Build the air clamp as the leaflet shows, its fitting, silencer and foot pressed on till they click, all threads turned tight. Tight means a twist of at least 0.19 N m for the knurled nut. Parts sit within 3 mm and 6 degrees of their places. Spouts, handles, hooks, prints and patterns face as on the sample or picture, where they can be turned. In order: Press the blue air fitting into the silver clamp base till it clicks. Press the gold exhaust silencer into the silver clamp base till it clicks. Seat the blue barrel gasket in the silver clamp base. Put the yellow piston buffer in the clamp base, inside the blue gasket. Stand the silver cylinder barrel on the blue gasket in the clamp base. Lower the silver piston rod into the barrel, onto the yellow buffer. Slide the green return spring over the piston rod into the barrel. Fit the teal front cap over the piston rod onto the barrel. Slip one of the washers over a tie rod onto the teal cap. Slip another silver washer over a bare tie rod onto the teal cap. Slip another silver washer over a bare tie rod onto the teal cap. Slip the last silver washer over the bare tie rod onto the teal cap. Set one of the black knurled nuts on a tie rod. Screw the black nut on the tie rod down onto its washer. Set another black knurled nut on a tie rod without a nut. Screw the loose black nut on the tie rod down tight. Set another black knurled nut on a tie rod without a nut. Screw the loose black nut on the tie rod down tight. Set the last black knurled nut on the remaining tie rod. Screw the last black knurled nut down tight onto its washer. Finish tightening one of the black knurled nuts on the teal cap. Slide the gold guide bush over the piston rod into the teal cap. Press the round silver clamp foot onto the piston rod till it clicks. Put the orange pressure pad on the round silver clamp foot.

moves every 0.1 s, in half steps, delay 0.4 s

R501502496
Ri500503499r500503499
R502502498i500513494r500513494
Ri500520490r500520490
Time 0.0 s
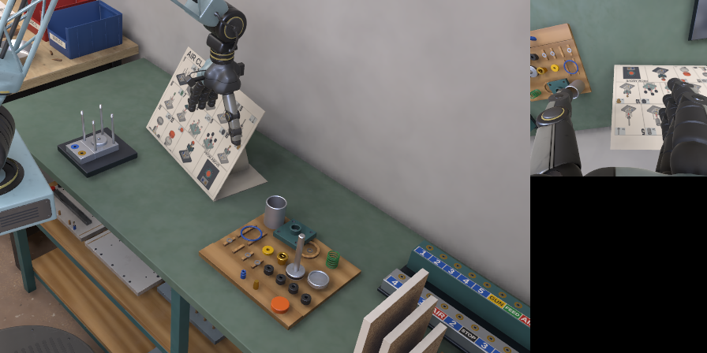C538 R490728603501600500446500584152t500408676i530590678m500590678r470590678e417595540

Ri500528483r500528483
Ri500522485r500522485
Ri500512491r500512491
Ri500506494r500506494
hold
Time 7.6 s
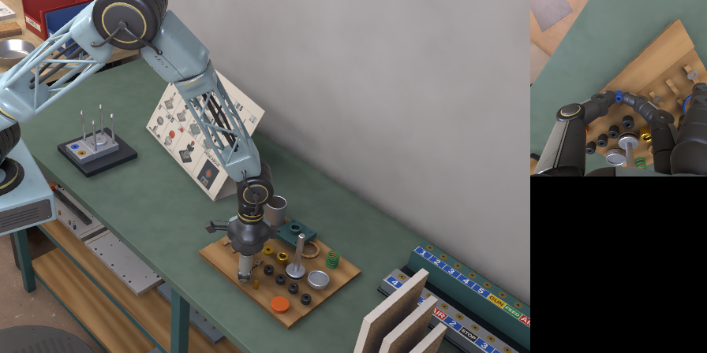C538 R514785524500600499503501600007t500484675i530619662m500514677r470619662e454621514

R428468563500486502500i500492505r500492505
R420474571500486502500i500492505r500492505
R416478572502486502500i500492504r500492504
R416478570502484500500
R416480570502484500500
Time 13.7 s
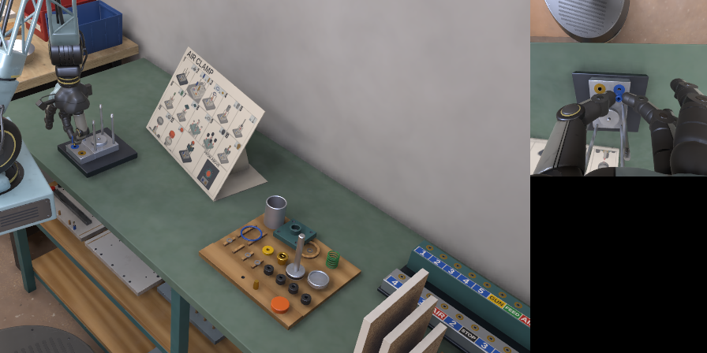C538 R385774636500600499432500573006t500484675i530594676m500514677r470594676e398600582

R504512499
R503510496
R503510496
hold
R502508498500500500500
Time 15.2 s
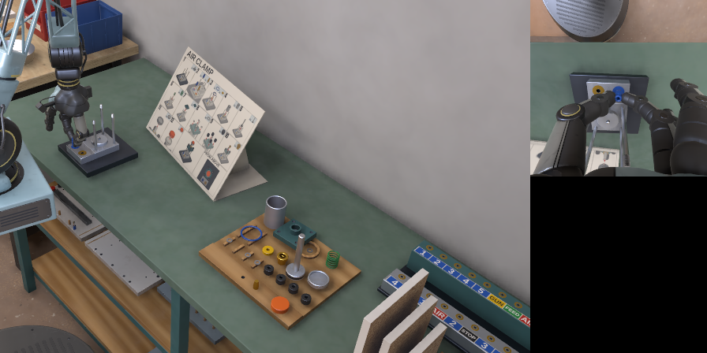C538 R385776637500600500432500574006t500484675i530594676m500514676r470594676e398601584

R506502501494500501500
R507504504487498503500
R507506504487498503500
R504510503491500502500
R502510500
R502510498
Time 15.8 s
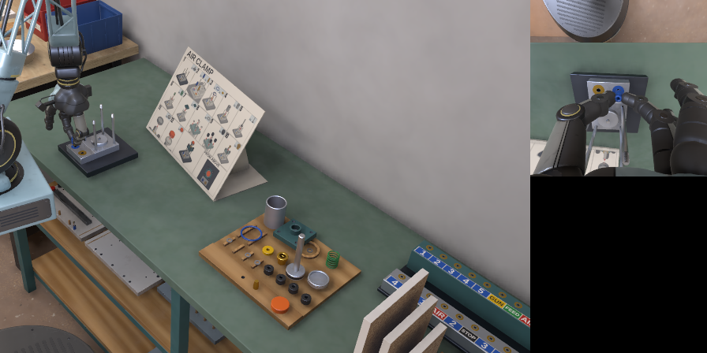C538 R385775637500600499432501574006t500484675i530594676m500514676r470594676e398601583

R502508498
hold
Rt500522489m500469484
hold
hold
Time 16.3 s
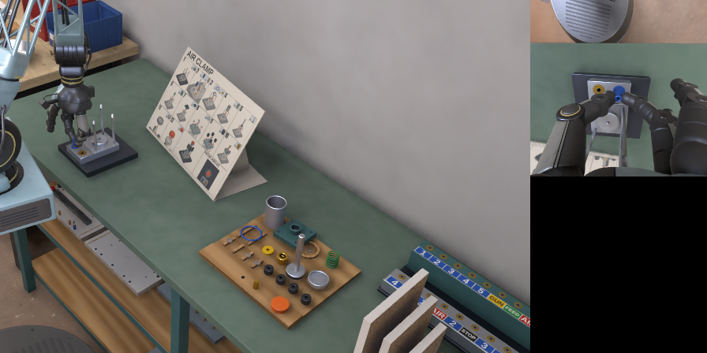C538 R386777637499600492432505573006t500484675i530594676m500514676r470594676e402604587

hold
hold
R502502498
hold
hold
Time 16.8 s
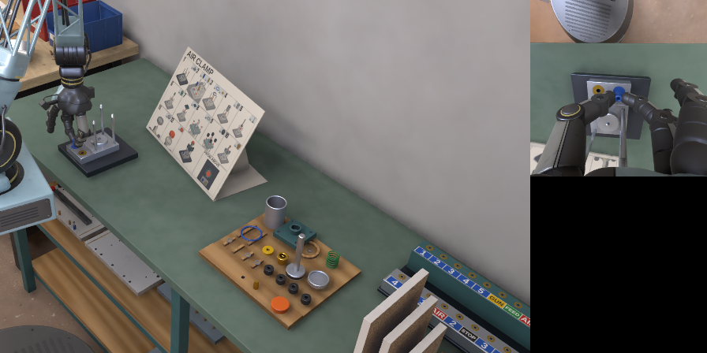C538 R385777637499600492432505573006t500484675i530594676m500514677r470594676e402604587

hold
R502508498t500528485m500460477
R502514498t500530483m500458474
R502520500m500457474
R502522500
R502526500t500529484m500457473
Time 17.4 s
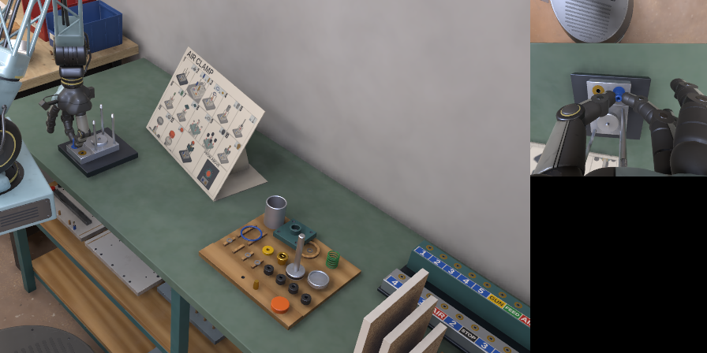C538 R385777637499600492432505573006t500484675i530594676m500514677r470594676e402604587

R502528500
R502528500
hold
R502520500
R502512500
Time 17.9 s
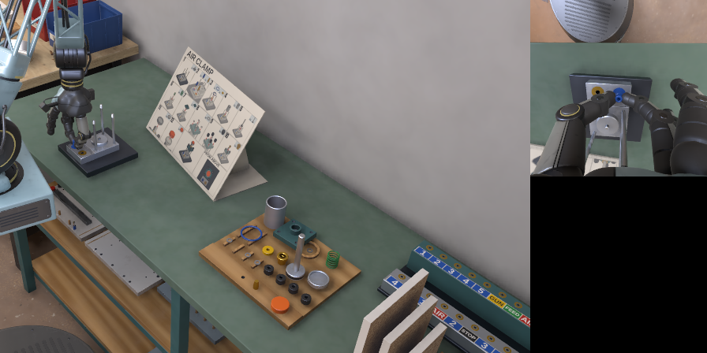C538 R385779637499600492432505573005t500485674i530594676m500514676r470594676e402605589

R502506500
R502502498
R502502498
hold
hold
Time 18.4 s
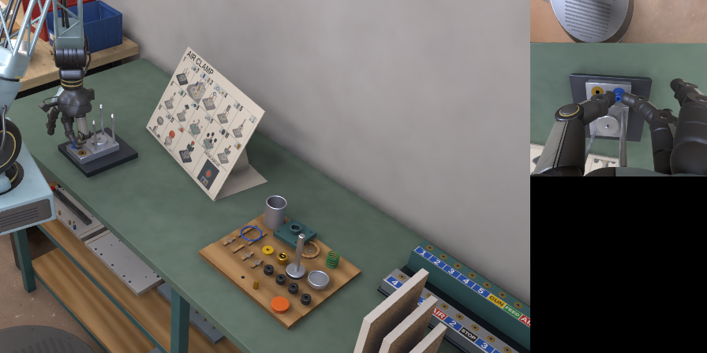C538 R385779637499600492432505573005t500484674i530594676m500513676r470594676e402605589

R502502500
R502498500
hold
R502496498
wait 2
R502500500t500523489m500466481
R502502500t500508497m500488495
R502502498t500499500m500500501
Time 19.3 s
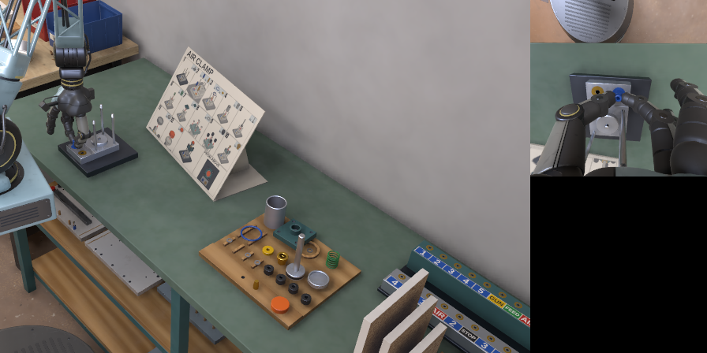C538 R385778637499600492432505573005t500484674i530594676m500513676r470594676e402604588

Rm500501500
Rt500500499
Rt500500499m500500499
Rt500498500i500502499m500502500r500502499
R502494498t500498500m500503500
R502478498t500497500m500504500
R502454498t500498500i500503499m500502500r500503499
R505430497t500498501i500515492m500502501r500515492
R504414499t500498501i500520489m500502501r500520489
R502406498t500498501i500516490m500502501r500516490
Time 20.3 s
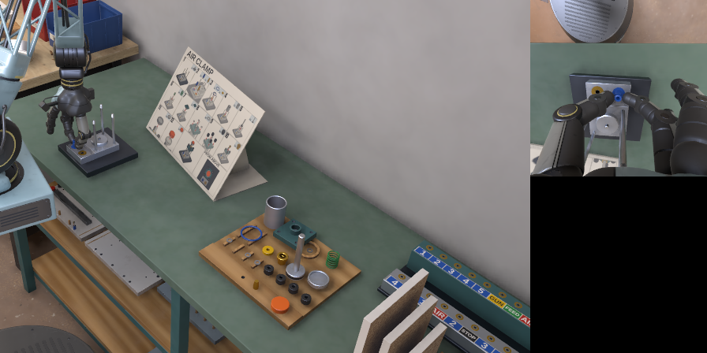C538 R385778637499600492432505573013t500480675i530595675m500517677r470595675e402604588

R505404497i500513491m500502501r500513491
R508404491t500498500i500510492r500510492
R517404485i500508493r500508493
R527404477500498502500t500499500i500505496m500501500r500505496
R542414464
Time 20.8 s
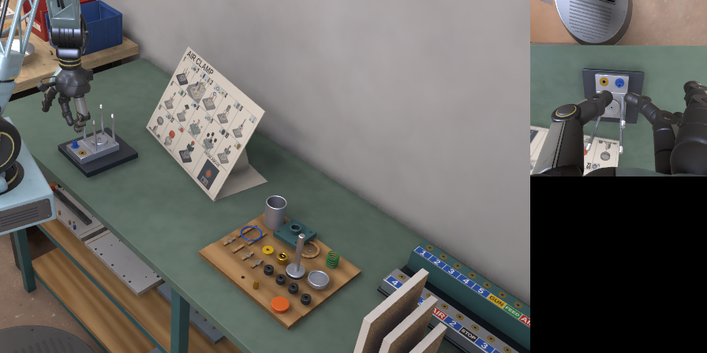C538 R385760638499600493432505573019t500478675i530613666m500520678r470613666e397595572

R558428449500498502500
R572452437
R582474427500498500500
R587498424500496500500
R590514421
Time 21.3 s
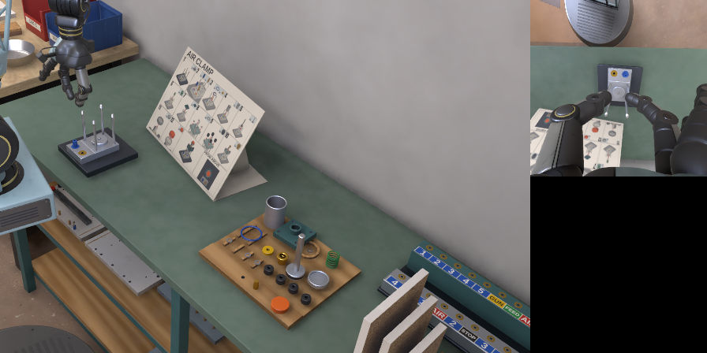C538 R390737633499600493431504572022t500476676i530625657m500522678r470625657e382586550

R590526421498498500500
R590534421500498500500
R588536420500496500500
R588536422500496498500
R588536422
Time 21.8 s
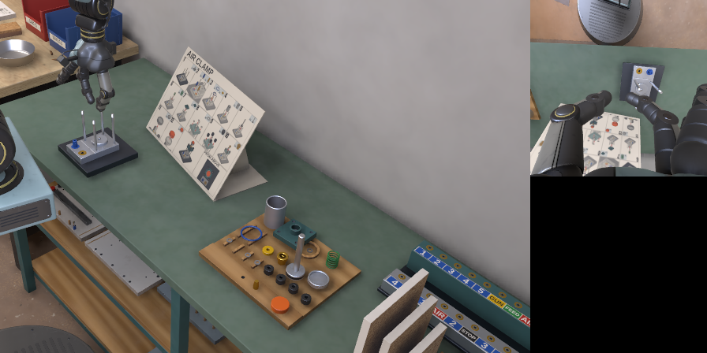C538 R409731616498600495429503571023t500476676i530625657m500522678r470625657e373584539

R588536422500496498500
R590536422
R590536422500496498500
R590538422
R590538422500498498500
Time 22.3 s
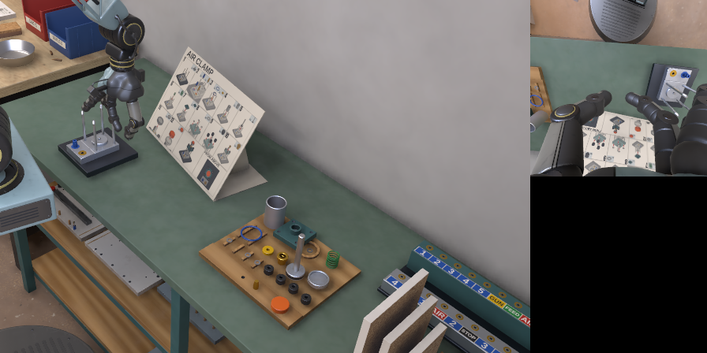C538 R431739597499600496428502569023t500476676i530625657m500522678r470625657e380585539

R589536424500496498500
R587536424
R589536424500496498500
R589538424
R590536422
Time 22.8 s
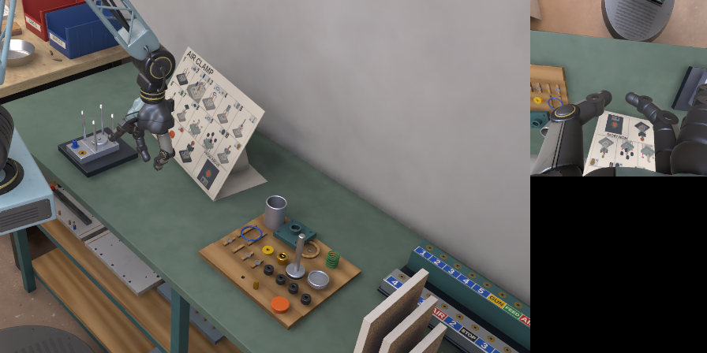C538 R452747578499600497426501567023t500476676i530625657m500522678r470625657e396587537

R588536422500498498500
R587536424500496498500
R587538426500496498500
R589538426500496500500
R587536426
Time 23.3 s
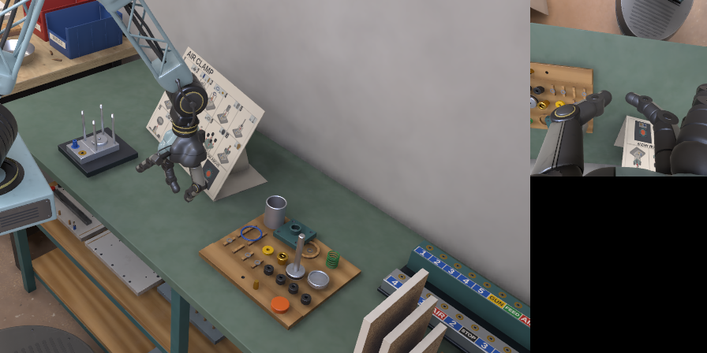C538 R474756558499600498424501565023t500476676i530625657m500522678r470625657e415593532

R587536426500498498500
R582534427500496498500
R580534431500496498500
R577534432
R572534439500498498500
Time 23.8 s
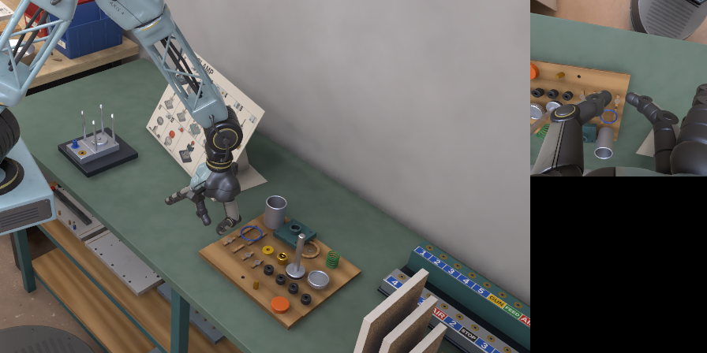C538 R495764539499600499422500563023t500476676i530625657m500522678r470625657e433603521

R562530445
R549524459500498498500
R534520472
R519514486
R507508493
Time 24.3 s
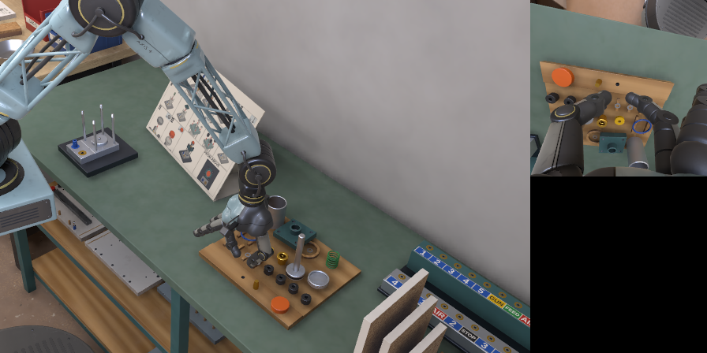C538 R515772522499600500421499561023t500476676i530625657m500522678r470625657e447615510

hold
hold
hold
hold
hold
